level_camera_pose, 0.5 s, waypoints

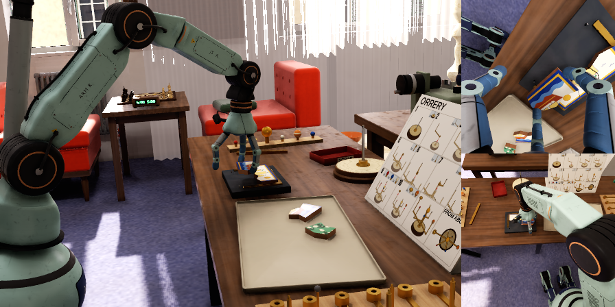R -4 400 1407, -10 99 -1, 95 10 30, 99, tips 0 -65 147, 48 25 148, -48 25 148. Base. Camera 1243, -2 25 97, 100 6 0
R499600602490599499595510530099t500500500i500500500m500500500 B500500500

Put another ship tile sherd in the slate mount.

R498603623489599500593510535085i488498500m512497500
